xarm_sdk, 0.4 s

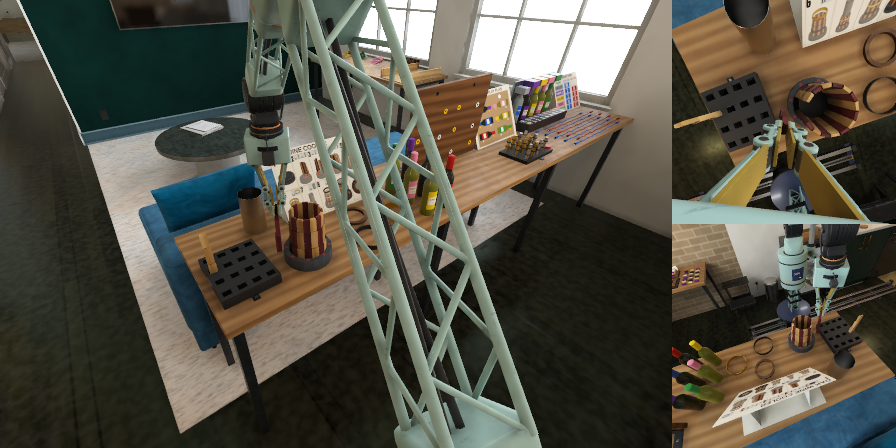R 857 -195 241, 0 1 -100, -47 -88 -1, 8. Base. Camera 51 158 810, 65 -47 -59, -59 -81 0
arm.set_servo_cartesian([857.1, -194.7, 240.8, -179.7, 0.5, -28.0])
arm.set_gripper_position(41)
base.move(0.0, 0.0, 0.0)

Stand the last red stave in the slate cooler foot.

arm.set_servo_cartesian([864.8, -242.4, 232.9, -180.0, 0.0, -29.7])
arm.set_gripper_position(0)
base.move(0.1, -0.1, 0.0)
